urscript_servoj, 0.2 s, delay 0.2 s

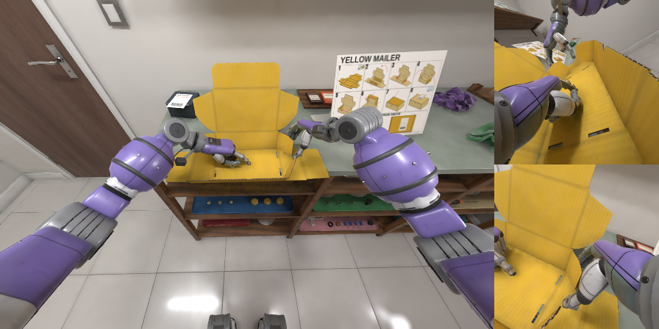R joints 57 37 -26 103 46 -67 31, 573 -154 923, 4 35 -94, 99 11 9, 75, tips 15 2 124, 20 92 125, 4 92 125, -13 92 122. L joints 64 27 -37 80 83 -67 -55, 542 57 855, 5 -24 -97, -21 95 -24, 0, tips 32 -78 95, 29 -110 122, 5 -40 64, -10 -38 59. Torso joints 437. Base. Head 0 50. Camera 160 -1 1316, 64 0 -77, 0 -100 0
servoj([0.9913, 0.6429, -0.4535, 1.7995, 0.8111, -1.1749, 0.5337]) # right
rq_move(56) # right
set_thumb([0.015, 0.002, 0.124]) # right
set_index([0.020, 0.092, 0.125]) # right
set_middle([0.004, 0.092, 0.125]) # right
set_ring([-0.013, 0.092, 0.122]) # right
servoj([1.1195, 0.4782, -0.6525, 1.4023, 1.4427, -1.1683, -0.9602]) # left
rq_move(255) # left
set_thumb([0.032, -0.078, 0.095]) # left
set_index([0.029, -0.110, 0.122]) # left
set_middle([0.005, -0.040, 0.064]) # left
set_ring([-0.010, -0.038, 0.059]) # left
set_torso([0.437])
set_base([0.000, 0.000, 0.0000])
set_head([0.0001, 0.8736])

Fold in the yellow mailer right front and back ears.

servoj([1.0245, 0.5461, -0.5206, 1.8335, 0.6998, -1.2308, 0.6282]) # right
rq_move(57) # right
set_thumb([0.015, 0.003, 0.124]) # right
set_index([0.021, 0.091, 0.126]) # right
servoj([1.1236, 0.4779, -0.6698, 1.3964, 1.4213, -1.1783, -0.9579]) # left
set_thumb([0.033, -0.078, 0.095]) # left
set_index([0.028, -0.094, 0.126]) # left
